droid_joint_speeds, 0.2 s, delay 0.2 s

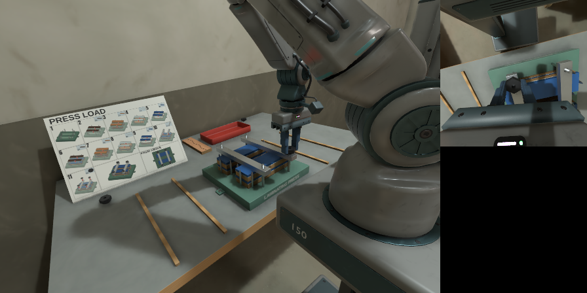R joints 48 41 -75 144 64 45 101, -47 -276 117, 0 0 -100, 100 -9 0, 30. Torso joints 585. Base. Camera 416 104 404, -45 -79 -42, -84 53 -10

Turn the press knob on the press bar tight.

[-0.03, 0.12, -0.07, 0.00, 0.07, 0.12, 0.71, 0.85, 0.000, 0.000, 0.000, 0.00]
